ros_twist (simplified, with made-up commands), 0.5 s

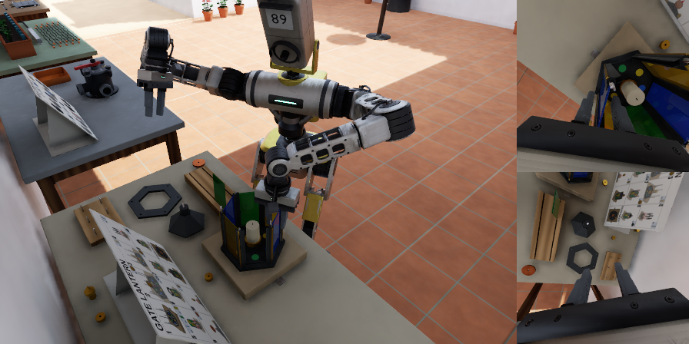R 348 -340 387, 39 0 -92, 92 0 39, 42. L 451 92 174, 1 0 -100, -1 -100 0, 30. Base. Camera 1084 302 873, -73 -30 -62, -37 93 -1

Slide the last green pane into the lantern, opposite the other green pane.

right_twist: {linear: {x: 0.000, y: 0.000, z: 0.000}, angular: {x: 0.00, y: 0.00, z: 0.00}}
right_gripper: {position: 0.042}
left_twist: {linear: {x: -0.033, y: -0.063, z: 0.104}, angular: {x: -0.01, y: -0.06, z: -0.52}}
left_gripper: {position: 0.030}
cmd_vel: {linear: {x: 0.000, y: 0.000}, angular: {z: 0.000}}
